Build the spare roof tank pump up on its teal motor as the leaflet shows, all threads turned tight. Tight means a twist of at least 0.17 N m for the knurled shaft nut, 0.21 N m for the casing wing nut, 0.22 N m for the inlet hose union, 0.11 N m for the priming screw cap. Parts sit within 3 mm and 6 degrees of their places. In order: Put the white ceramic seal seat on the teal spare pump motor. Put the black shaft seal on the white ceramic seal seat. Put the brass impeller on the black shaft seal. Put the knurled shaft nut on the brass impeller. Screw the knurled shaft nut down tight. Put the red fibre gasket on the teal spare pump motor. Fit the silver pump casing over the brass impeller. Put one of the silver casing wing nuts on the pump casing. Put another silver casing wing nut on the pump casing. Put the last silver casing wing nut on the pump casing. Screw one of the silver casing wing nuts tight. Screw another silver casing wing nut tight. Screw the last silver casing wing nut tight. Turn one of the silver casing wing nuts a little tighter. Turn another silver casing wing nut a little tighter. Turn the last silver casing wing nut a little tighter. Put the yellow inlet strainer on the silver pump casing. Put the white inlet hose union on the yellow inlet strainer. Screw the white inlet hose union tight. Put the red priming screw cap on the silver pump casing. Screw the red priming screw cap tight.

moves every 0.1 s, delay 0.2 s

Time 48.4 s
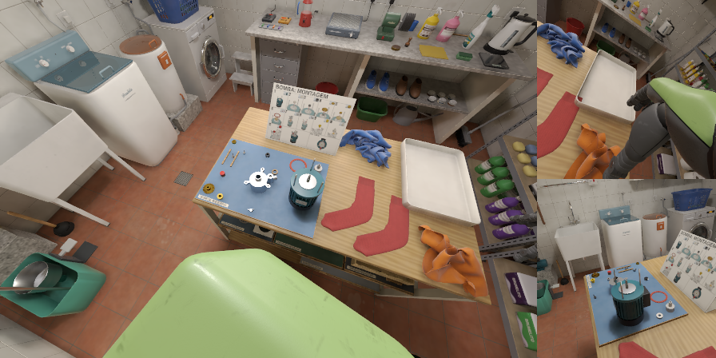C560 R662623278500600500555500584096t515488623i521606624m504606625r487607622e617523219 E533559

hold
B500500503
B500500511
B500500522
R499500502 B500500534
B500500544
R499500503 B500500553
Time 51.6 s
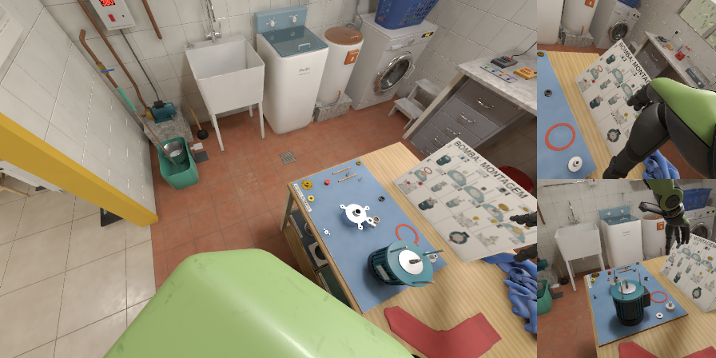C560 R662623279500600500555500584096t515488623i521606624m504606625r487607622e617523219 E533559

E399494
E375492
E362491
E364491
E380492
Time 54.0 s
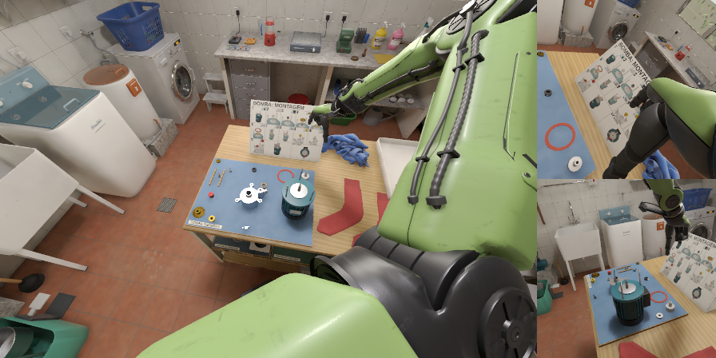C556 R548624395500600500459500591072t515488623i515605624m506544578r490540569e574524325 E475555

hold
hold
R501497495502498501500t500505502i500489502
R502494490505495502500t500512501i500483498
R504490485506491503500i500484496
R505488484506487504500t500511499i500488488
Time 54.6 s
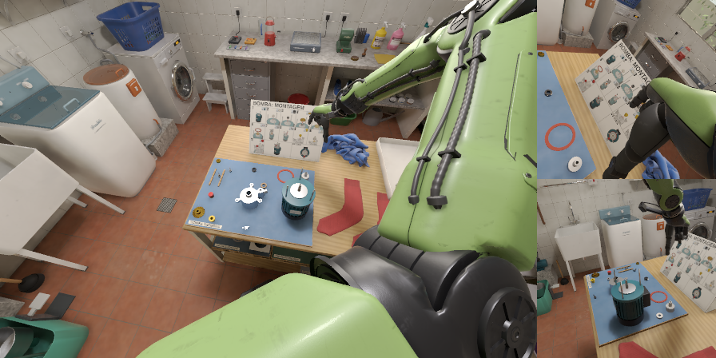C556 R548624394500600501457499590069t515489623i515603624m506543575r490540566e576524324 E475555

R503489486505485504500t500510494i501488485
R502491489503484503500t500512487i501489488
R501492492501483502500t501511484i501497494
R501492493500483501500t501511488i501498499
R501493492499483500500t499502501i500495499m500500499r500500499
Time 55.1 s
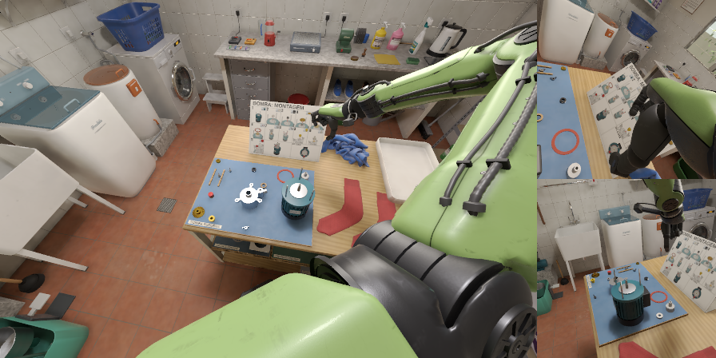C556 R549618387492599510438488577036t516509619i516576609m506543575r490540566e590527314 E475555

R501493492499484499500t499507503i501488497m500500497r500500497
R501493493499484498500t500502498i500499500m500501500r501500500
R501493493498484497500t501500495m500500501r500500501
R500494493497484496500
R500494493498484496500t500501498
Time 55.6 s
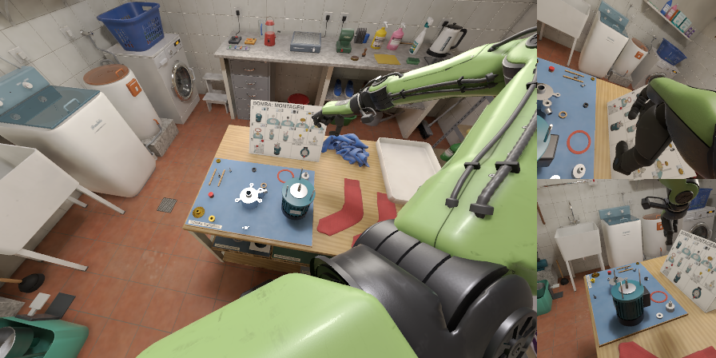C556 R550614383491599506417489555021t516520611i517568606m506543573r490540564e592527313 E475555

R500494493498484496500
R501495494498485496500t500502500
R500497495499487496500
R500499496499490497500
R500499498500494498500
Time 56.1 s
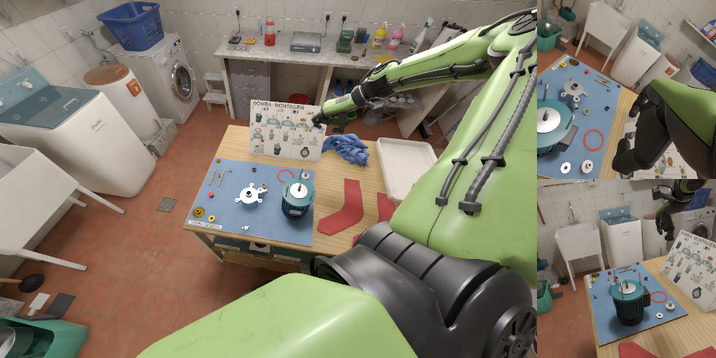C556 R551611379497600501404497528023t516520606i517573607m506543574r490540566e586524316 E475555

R500499500500498499500
hold
hold
hold
R499502500
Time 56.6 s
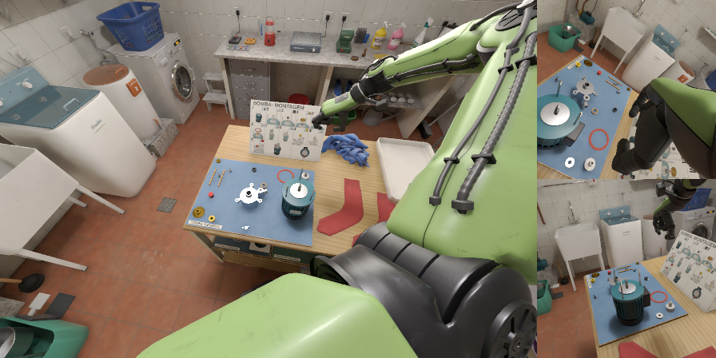C556 R551611378500600500402500519023t516520607i517573607m506543574r490540566e584523318 E475555

R499506500e500506500
R500510500e500511500
R500513500e500514500
R500516500e500516500
R500520500e500519500
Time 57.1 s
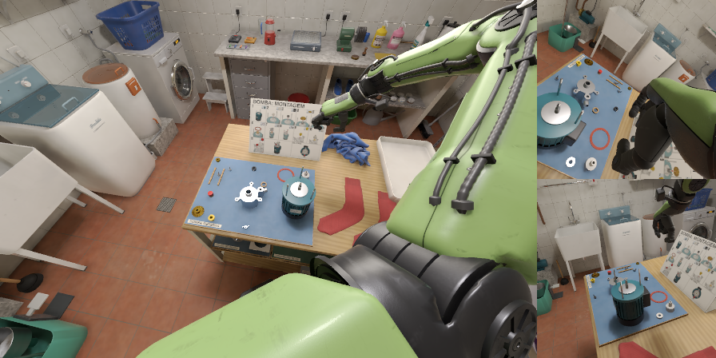C556 R551611378500600500402500519023t516520607i517573607m506543574r490540566e584522318 E475555

R500523500e500522500
R499526500e500523500
R499526500e500523500
R500524501e500523500
R500523501e500522500
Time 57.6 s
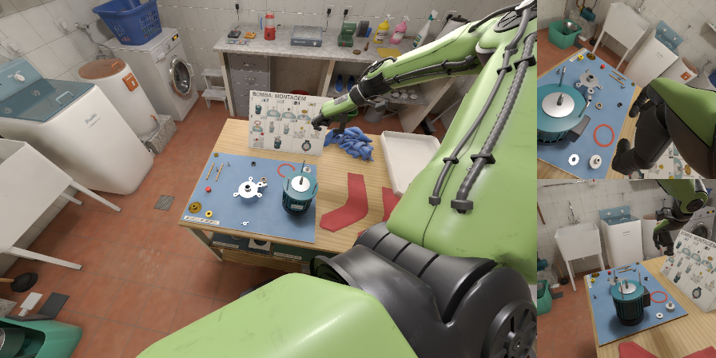C556 R551612378500600500402500519023t516520607i517573607m506543574r490540566e584522318 E475555

R500522501e500522500
R499524501e500522500
R499524501e500522500
R499523500e500522500
R500522501e500522500
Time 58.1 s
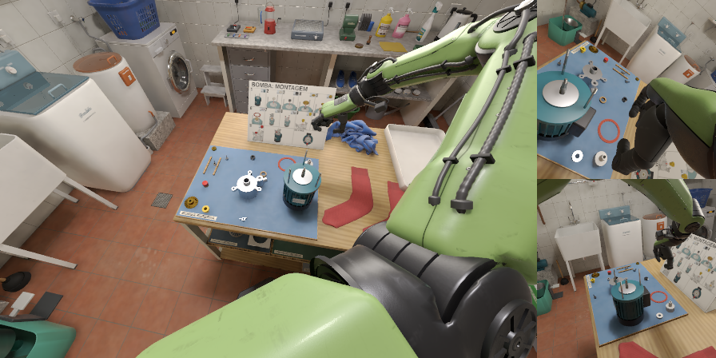C556 R551612378501600501402501519023t516520607i517573607m506543574r490540566e584522318 E475555

R500523501e500522500
R500524501e500522500
R499524500e500522500
R499522500e500522500
R499521501e500522500
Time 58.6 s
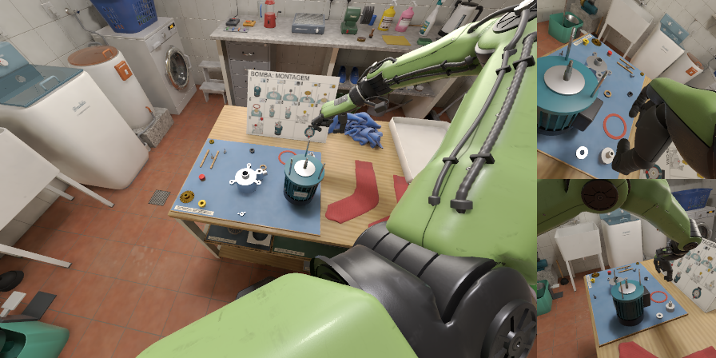C556 R551612378501600500402501519023t516520607i517573607m506543574r490540566e584522318 E475555

R500522501e500522500
R500523501e500522500
R500524501e500523500
R500524500e500523500
R499523500e500522500
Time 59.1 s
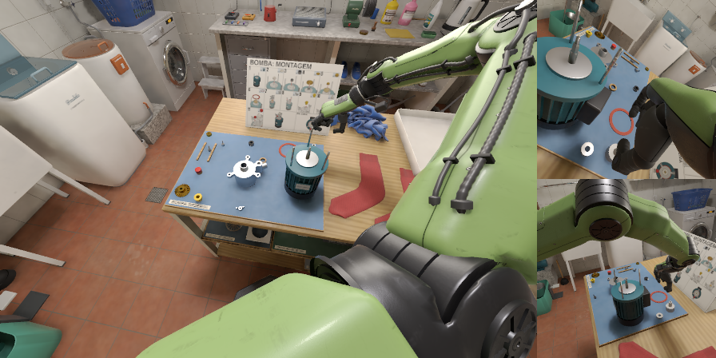C556 R551612378501600500402500519023t516520607i517573607m506543574r490540566e584522318 E475555

R499522500e500522500
R499523501e500522500
R500524501e500522500
R500523501e500522500
R500522501e500522500
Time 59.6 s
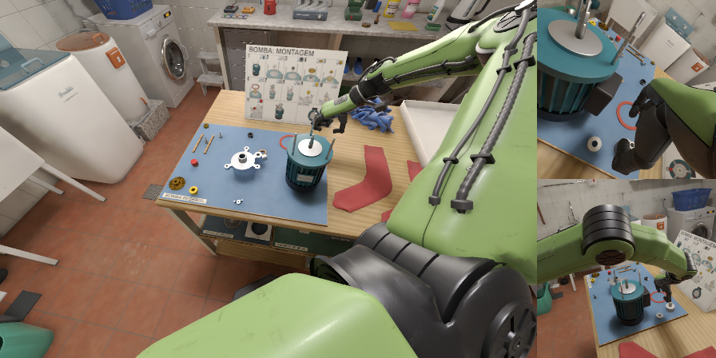C556 R551612378501600500402500519023t516520607i517573607m506543574r490540566e584522318 E475555

R499523500e500522500
R499522500e500522500
R500520501e500521500
R500516501e500519500
R500512500e500514500
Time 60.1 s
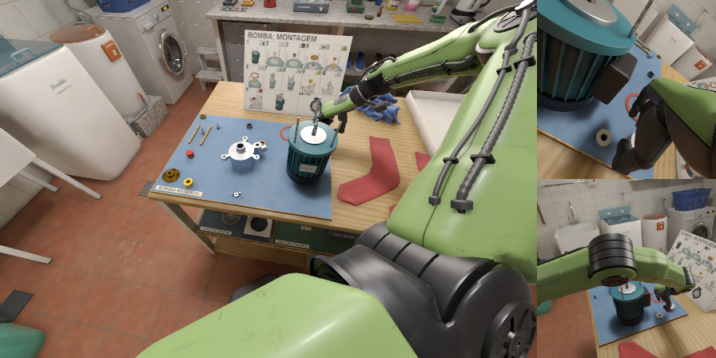C556 R551612378500600500402500519023t516520607i517573607m506543574r490540566e584522318 E475555

R499507499e500508500
R499503499e500504500
hold
hold
R499510496500501500500
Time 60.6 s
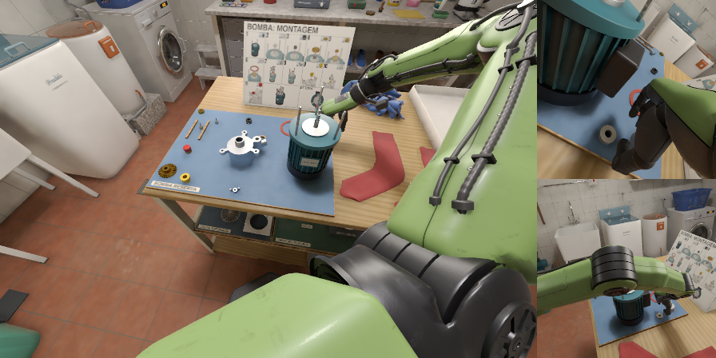C556 R551611378500600500402500519023t516520607i517573607m506543574r490540566e584523318 E475555

R498519492500503500500
R499524494500510500500
R500523498500516500500
R500519500500515500500
R500515500500513500500
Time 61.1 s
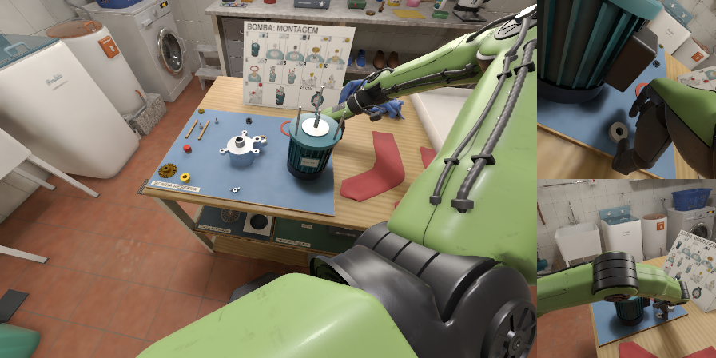C556 R550619376500600500404500529023t516520607i517573607m506543574r490540566e586525317 E475555

R499510500500509500500
R500506500500505500500
hold
hold
R500503500500500500500i499501501
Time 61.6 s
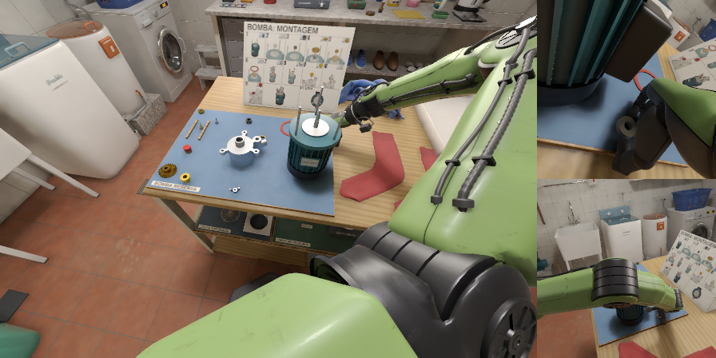C556 R550624377500600500411500545023t516520606i517573607m506543574r490540566e588528317 E475555

Rt501504500i500496501
hold
Rt501505500
Rt501504500i501496501
Ri500496501
Ri500496501
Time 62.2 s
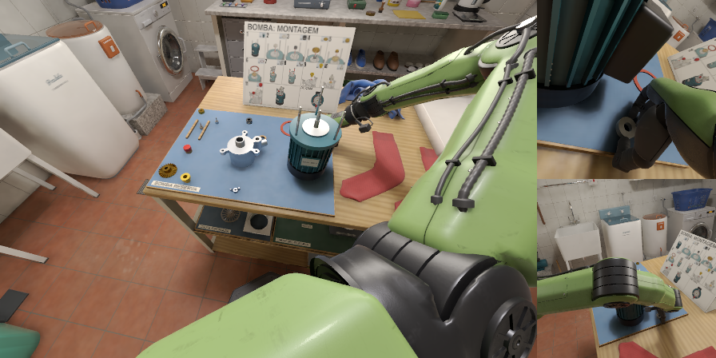C556 R550624377500600500411500546019t517523606i517570607m506543574r490540566e588528317 E475555

Rt500502500i500496501
Rt500503500i500496501
Rt500499500i500499500
Rt500501499i500497499m500500499r500500499
Rt500503498i501495498m500500497r500500497
Rt500505499i501494499
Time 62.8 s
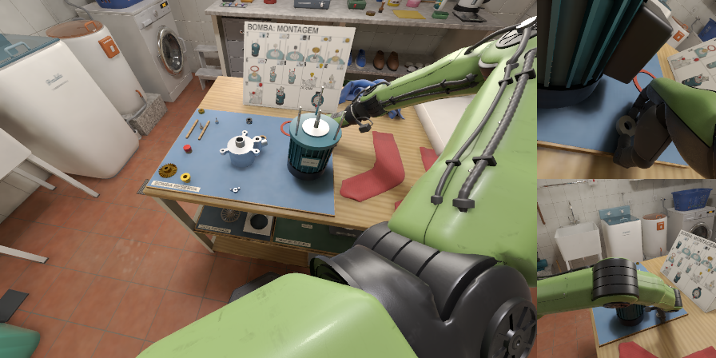C556 R550624377500600500411500546014t517526607i517568607m506543574r490540566e588528317 E475555

R501502499i501494499m500500497r500500497
Rm500500497r500500497
Rt501505499m500500497
Ri501494499m500500497r500500497
hold
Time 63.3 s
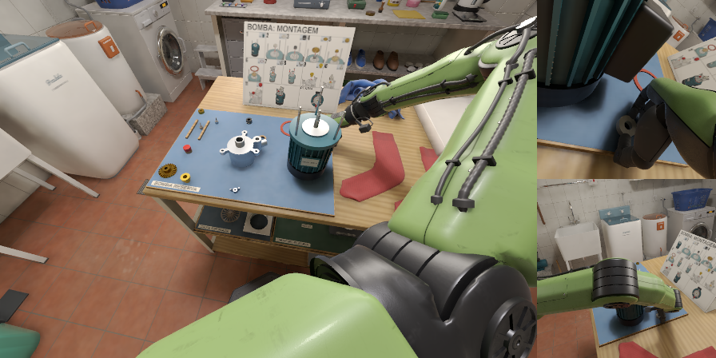C556 R550624377500600500411500546013t517527606i517567607m506543570r490540562e588528317 E475555

R501501499m501500497r500501497
R501498499e501498499
R501494499m500500497r500501498e501493500
R500489499e501488500
R500484499t500506498m500501498r500501499e500484500
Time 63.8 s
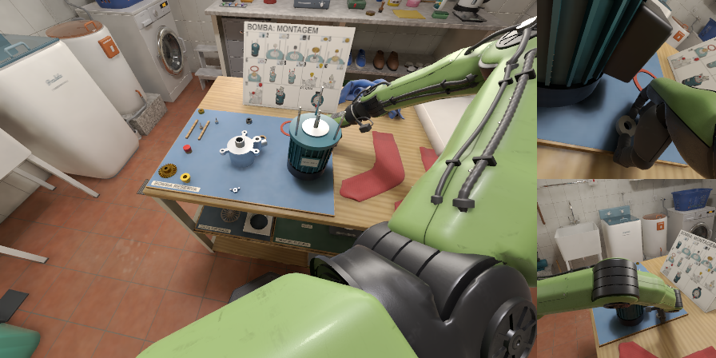C556 R550624377500600500411500546013t518527606i518567607m507543566r490541558e588528316 E475555

R500479500e500480500
R500476500e501478499
R500473499e501477499
R500472499e501477499
R500473499e500477499
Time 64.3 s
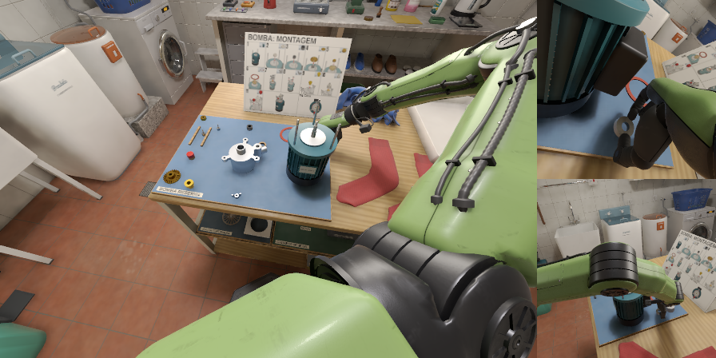C556 R550624377500600500411500545013t517527606i518566608m507544563r490542556e588528316 E475555

R500476499e500478500
R500476498e500478500
R500477498e500478500
R500476498e500478500
R500476498e500478500
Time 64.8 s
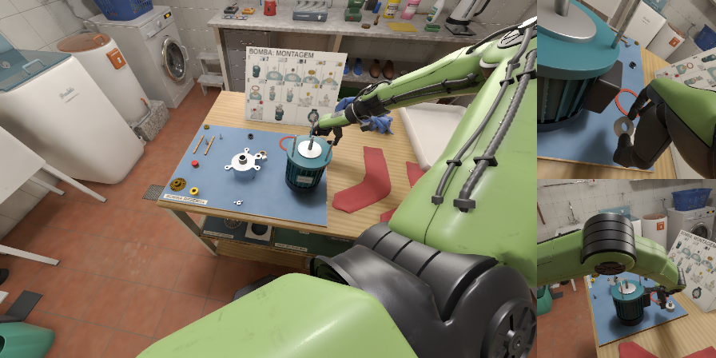C556 R550623377499600499411499545013t517527606i518566608m507544563r490542556e588528316 E475555

R500476499e500478500
R500476499e500478500
R501476498e501478500
R501476498e501478500
R500476498e500478500
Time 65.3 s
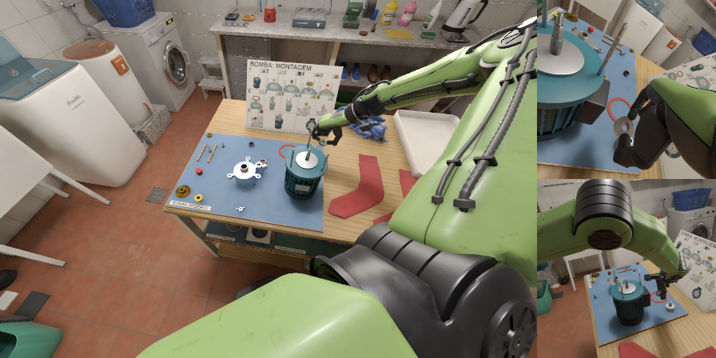C556 R550623377499600500411499545013t517527606i518566608m507544563r490542556e588528316 E475555

R500476499e500478500
R500477499e500478500
R500476499e500478500
R500476498e501478500
R500476498e501478500
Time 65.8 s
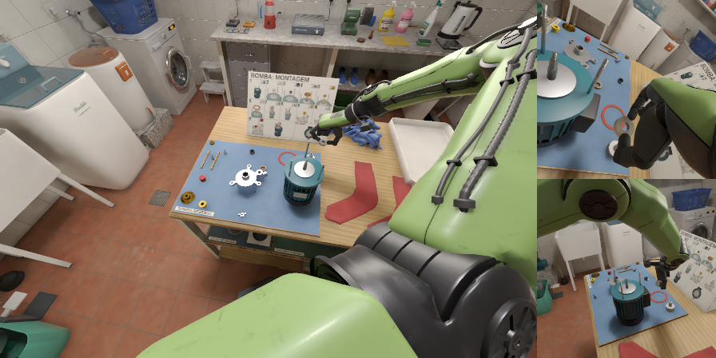C556 R550623377499600500411499545013t517527606i518566608m507544563r490542556e588528316 E475555

R500476498e501478500
R500475499e500478500
R501476499e500478500
R501476499e500478500
R500477498e500478500
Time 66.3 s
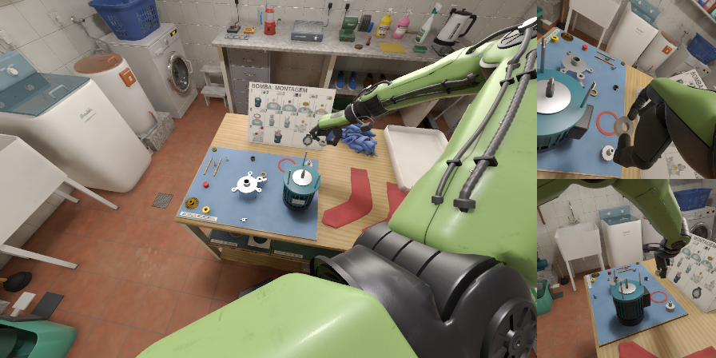C556 R550623377499600500411499545013t517527606i518566608m507544563r490542556e588528316 E475555

R500478498e500478500
R500482498e500479500
R500486499e500484500
R500491500e500491500
Re500496500
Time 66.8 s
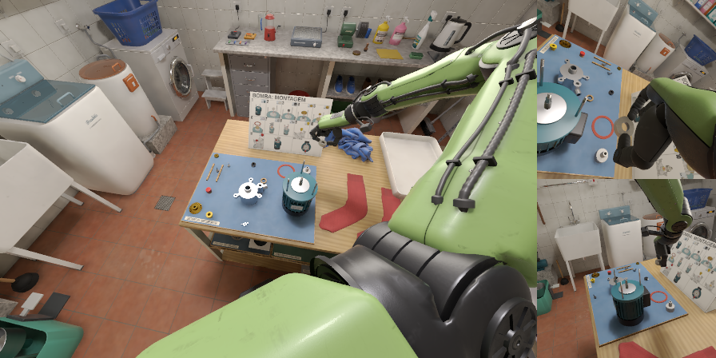C556 R550624376500600500411500545013t517527606i518566608m507544563r490542556e588528316 E475555

hold
hold
R499499500
hold
hold
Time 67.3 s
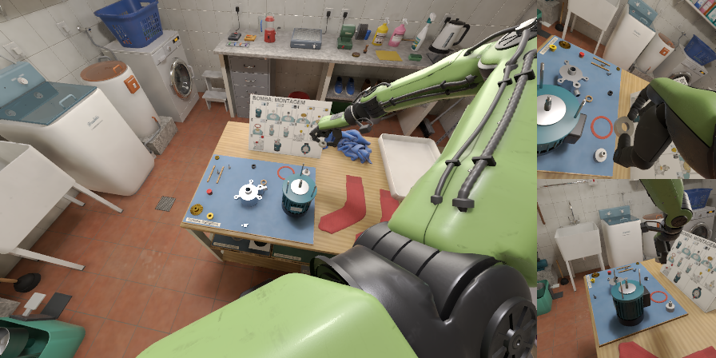C556 R550625376500600500411500545013t517527606i518566608m507544563r490542556e588528316 E475555

R500499500 B500500497
B500500487
B500500474
B500500461
R502500499 B500500450
R502500499 B500500440
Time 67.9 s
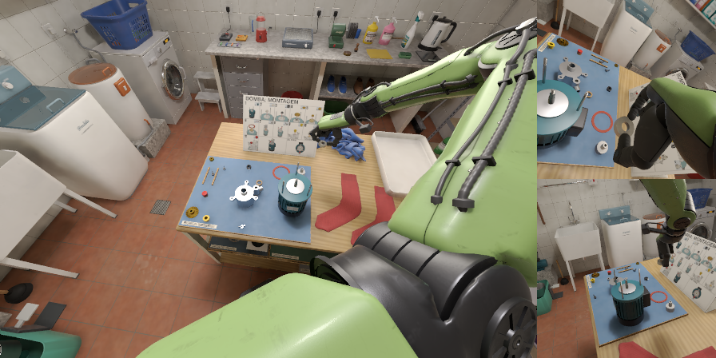C556 R550624376500600500411500545013t517527606i518566608m507544563r490542556e587528317 E475555

B500500432
B500500427
R500499499 B500500424
B500500423
B500500425
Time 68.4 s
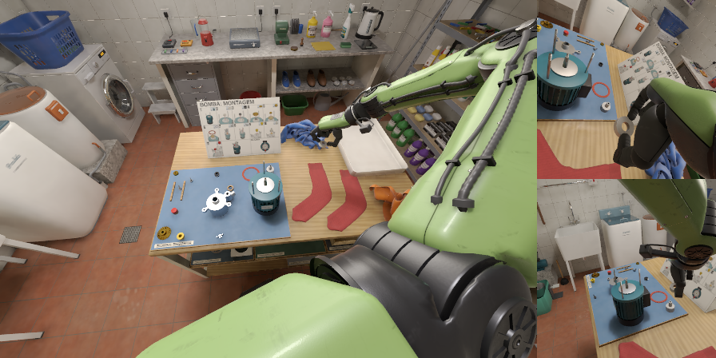C556 R551625376500600500411500545013t517527606i518566608m507544563r490542556e585528319 E475555

B500500429
B500500435
Rt502506498i501493498m500501499r500501499 B500500443
B500500453
B500500465
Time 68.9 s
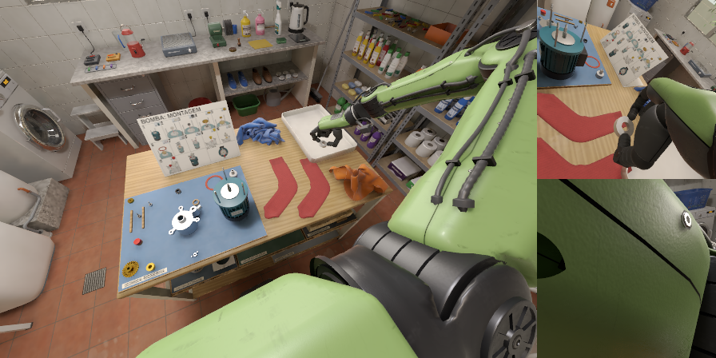C556 R550625376500600500411500545013t517527606i518566608m507544563r490542556e586528318 E475555

B500500477
R498499500 B499500490
B493500498
R498499500 B479500501
B464500501
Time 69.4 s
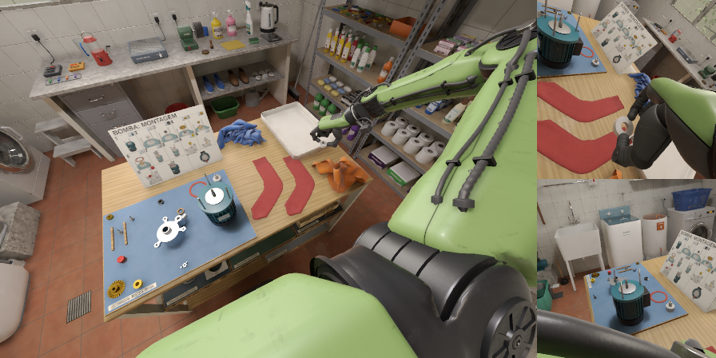C556 R550624376500600500411500545014t519527607i518566608m507545562r490543556e588528316 E475555

B452500501
B446500501
Rt499507497i501494497 B445500500
B450500500
B460500501
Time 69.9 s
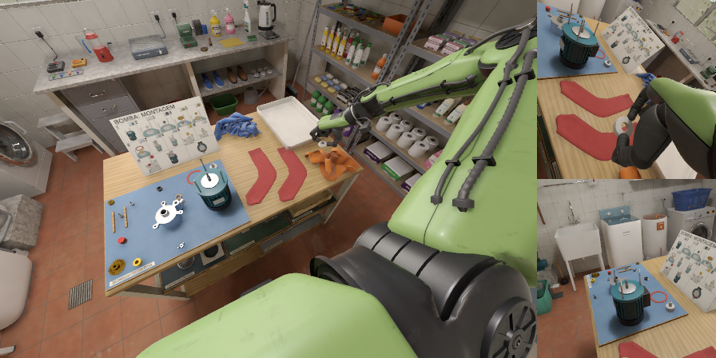C556 R550624377500600500411500545014t519527607i518566608m507545562r490543556e586528320 E475555

B475500501
B490500501
B498500507
B501500518
B501500530
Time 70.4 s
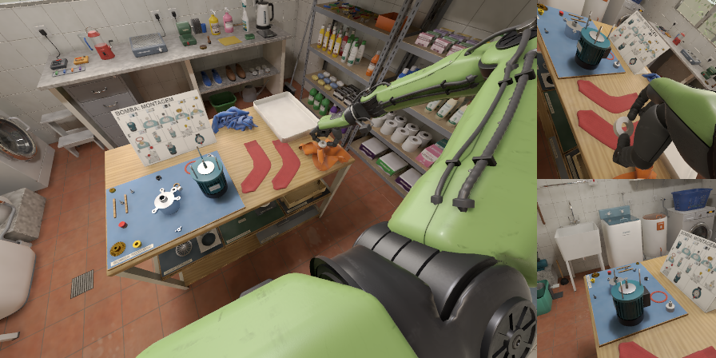C556 R550624377500600500411500545014t518527607i518566608m507545562r490543556e588528318 E475555

B500500541
R498499498 B500500552
B500500561
R498500501 B500500568
B500500573
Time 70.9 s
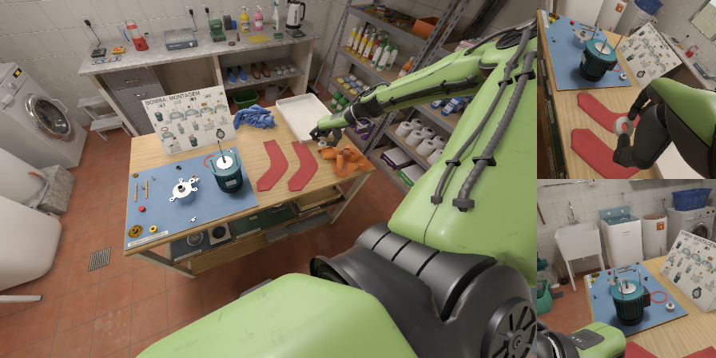C556 R550624376500600500411500545014t518527607i518566608m507545562r490543556e590528315 E475555

R499499500 B500500576
B500500578
B500500577
B500500575
B500500571
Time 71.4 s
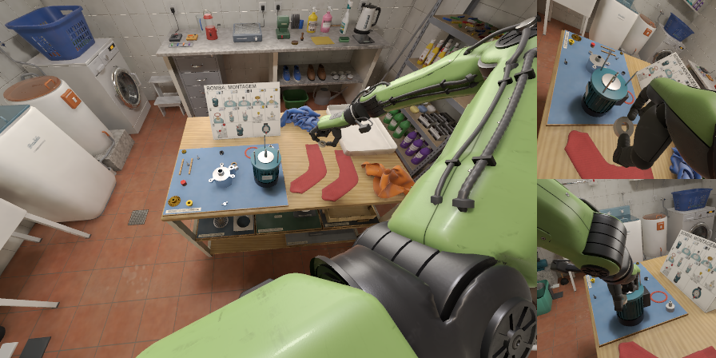C556 R550624376500600500411500545014t518527607i518566608m507545562r490543556e591528314 E475555

B500500565
B500500557
B500500548
R501500499 B500500537
B500500525
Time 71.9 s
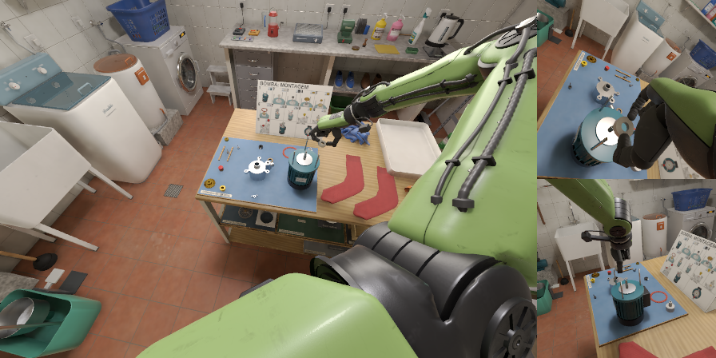C556 R550624376500600500411500545014t518527607i518566608m507545562r490543556e590528315 E475555

B500500513
R502500499
hold
hold
hold
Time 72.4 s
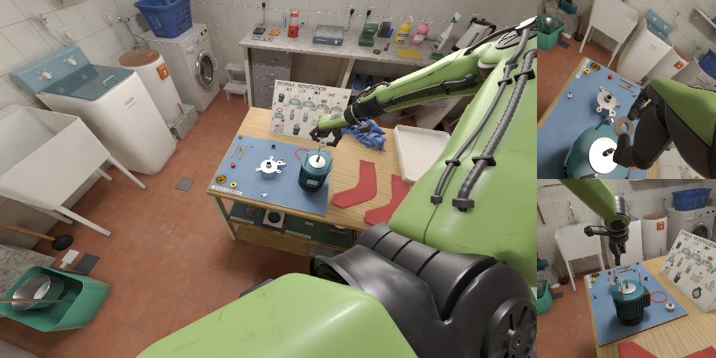C556 R550624376500600500411500545014t518527607i518566608m507545562r490543556e588528316 E475555

hold
R500500500501504502500
R501501501503508504500
R502502501505512506500
R502503501506514508500
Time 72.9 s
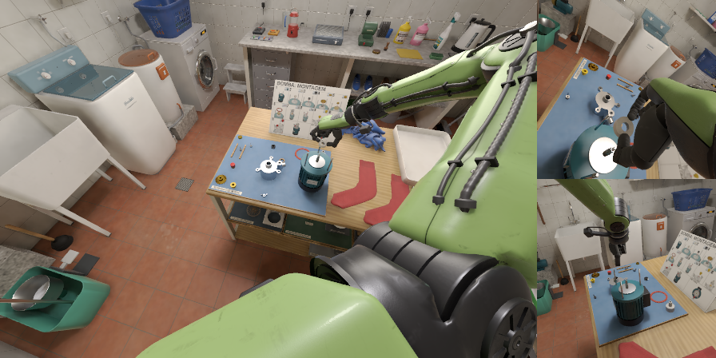C556 R550625376498600501413498549014t518527607i518566608m507545562r490543556e589529316 E475555

R502504501506514508500
R501504501507514508500
R500504501507515507500
R500505501507515506500
R501505501507515505500
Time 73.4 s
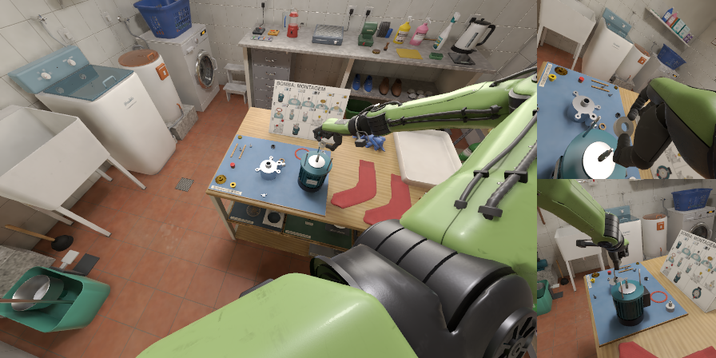C556 R551626378486598514429480568014t518527607i518566608m507545562r490543556e600537307 E475555

R501504501508516504500
R501503501508516504500
R501503500507516503500
R502503499506516503500
R502503500506516503500
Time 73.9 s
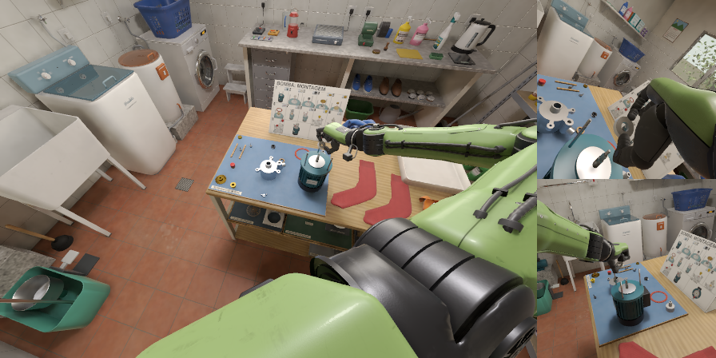C556 R551629379485594532454465582014t518527607i518566608m507545562r490543556e609552296 E475555

R502503500506517503500
R501503500505517503500
R501503500503517502500
R500503501502517502500
R500503502500518502500
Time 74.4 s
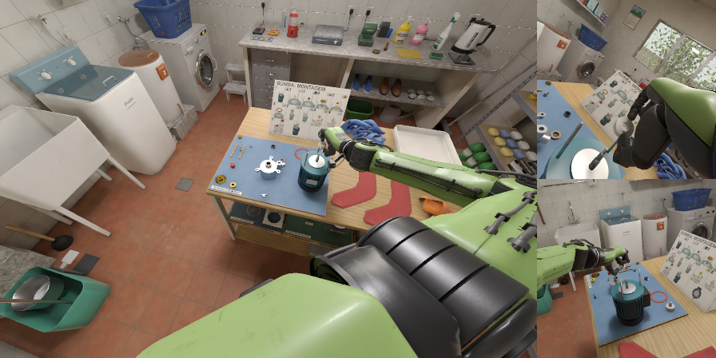C556 R553630379492589544483455588014t518527607i518566608m507545562r490543556e610575285 E475555

R499504502498518501500
R499504503496517501500
R499503503495516501500
R499502503493516501500
R499503502492516502500
